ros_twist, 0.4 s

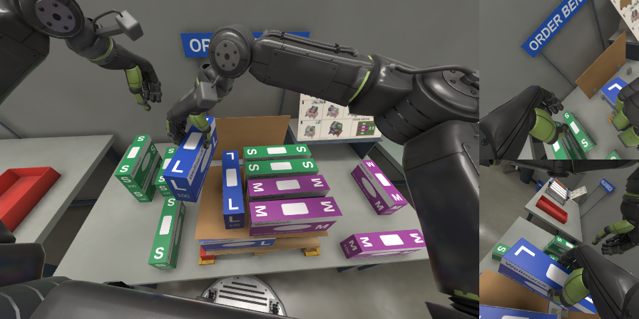R 385 170 391, 1 0 -100, 1 100 0, 46, tips 14 15 124, 21 76 125, 4 77 125, -12 77 122, -27 88 110. L 471 303 448, 0 0 -100, -100 1 0, 30, tips 15 -24 124, 21 -69 125, 4 -69 126, -13 -70 122, -27 -72 109. Base. Camera 102 13 655, 67 9 -73, 14 -99 0

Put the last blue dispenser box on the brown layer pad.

right_twist: {linear: {x: 0.000, y: 0.008, z: -0.001}, angular: {x: -0.01, y: 0.00, z: 0.00}}
right_gripper: {position: 0.031}
right_thumb: {thumb_x: 0.000, thumb_y: 0.000, thumb_z: 0.000}
right_index: {index_x: 0.000, index_y: 0.000, index_z: 0.000}
right_middle: {middle_x: 0.000, middle_y: 0.000, middle_z: 0.000}
right_ring: {ring_x: 0.000, ring_y: 0.000, ring_z: 0.000}
right_little: {little_x: 0.000, little_y: 0.000, little_z: 0.000}
left_twist: {linear: {x: 0.000, y: 0.008, z: -0.002}, angular: {x: -0.01, y: 0.00, z: 0.00}}
left_gripper: {position: 0.030}
left_thumb: {thumb_x: 0.000, thumb_y: 0.000, thumb_z: 0.000}
left_index: {index_x: 0.000, index_y: 0.000, index_z: 0.000}
left_middle: {middle_x: 0.000, middle_y: 0.000, middle_z: 0.000}
left_ring: {ring_x: 0.000, ring_y: 0.000, ring_z: 0.000}
left_little: {little_x: 0.000, little_y: 0.000, little_z: 0.000}
cmd_vel: {linear: {x: 0.008, y: -0.060}, angular: {z: 0.138}}
